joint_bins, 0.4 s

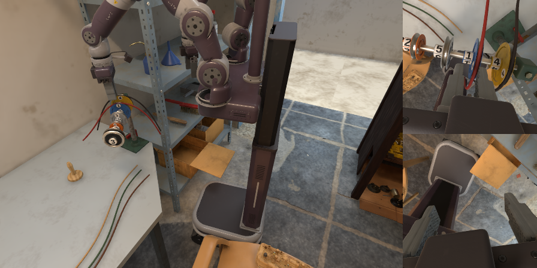R joints -36 -19 36 126 0 37 1, 237 -60 1139, 0 0 -100, 57 -82 0, 94. L joints 12 18 13 101 0 48 16, 438 270 1159, 0 0 -100, 47 -89 0, 20. Torso joints 843. Base. Camera -148 929 1599, 26 -74 -62, -95 -31 -3

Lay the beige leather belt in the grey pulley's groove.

128 128 128 128 128 128 128 255 166 149 121 99 129 142 138 53 128 128 128 128
